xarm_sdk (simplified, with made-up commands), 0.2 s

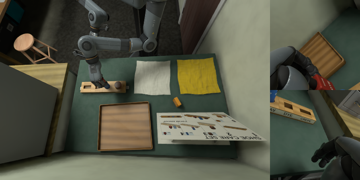R 371 -88 75, 1 2 -100, 100 -1 1, 64, tips 16 6 124, 27 87 125, 6 87 124, -16 87 121. L 550 174 180, -7 7 -99, -76 -66 0, 25, tips 18 -25 124, 25 -66 125, 6 -67 125, -14 -59 121. Base. Camera 593 567 827, -18 -29 -94, -63 77 -12
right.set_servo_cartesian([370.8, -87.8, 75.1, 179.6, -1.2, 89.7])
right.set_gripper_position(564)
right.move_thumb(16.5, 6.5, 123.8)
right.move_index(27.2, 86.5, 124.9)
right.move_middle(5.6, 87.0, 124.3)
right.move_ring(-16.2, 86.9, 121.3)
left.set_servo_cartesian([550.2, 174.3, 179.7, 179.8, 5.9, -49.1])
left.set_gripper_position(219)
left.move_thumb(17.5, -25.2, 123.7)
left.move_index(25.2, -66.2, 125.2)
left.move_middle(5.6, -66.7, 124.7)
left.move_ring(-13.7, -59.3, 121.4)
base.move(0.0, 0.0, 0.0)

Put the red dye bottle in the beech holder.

right.set_servo_cartesian([370.7, -87.8, 75.0, 179.6, -1.3, 89.7])
right.set_gripper_position(569)
right.move_thumb(16.6, 6.6, 123.8)
right.move_index(27.6, 86.5, 124.9)
right.move_middle(5.6, 86.6, 124.3)
right.move_ring(-16.1, 87.1, 121.3)
left.set_servo_cartesian([576.1, 129.7, 172.7, 179.8, 5.3, -50.6])
left.set_gripper_position(86)
left.move_thumb(20.3, -43.1, 119.3)
left.move_index(24.2, -54.1, 121.8)
left.move_middle(5.6, -61.4, 122.4)
left.move_ring(-13.8, -59.8, 121.4)
